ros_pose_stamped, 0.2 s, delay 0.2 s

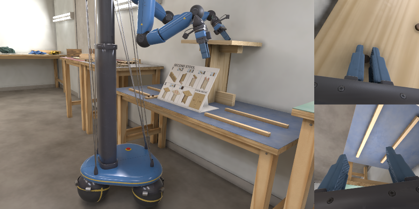R 294 -461 1046, 19 -24 -95, 72 69 -3, 67. L 729 -138 1153, 31 -60 -74, -89 -45 0, 14. Base. Camera -463 -1422 1089, 43 86 -26, 90 -44 4
right_pose: {position: {x: 0.2941, y: -0.4609, z: 1.0462}, orientation: {x: 0.387, y: 0.909, z: -0.074, w: 0.138}}
right_gripper: {position: 0.0673}
left_pose: {position: {x: 0.7295, y: -0.1381, z: 1.1534}, orientation: {x: 0.795, y: -0.487, z: 0.309, w: 0.189}}
left_gripper: {position: 0.0145}
base: {forward: 0.0000, left: 0.0000, turn_left: 0.000}

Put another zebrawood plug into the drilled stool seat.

right_pose: {position: {x: 0.2949, y: -0.4611, z: 1.0460}, orientation: {x: 0.387, y: 0.909, z: -0.074, w: 0.138}}
left_pose: {position: {x: 0.7326, y: -0.1380, z: 1.1510}, orientation: {x: 0.795, y: -0.487, z: 0.308, w: 0.189}}
left_gripper: {position: 0.0257}
base: {forward: -0.0001, left: 0.0000, turn_left: 0.000}
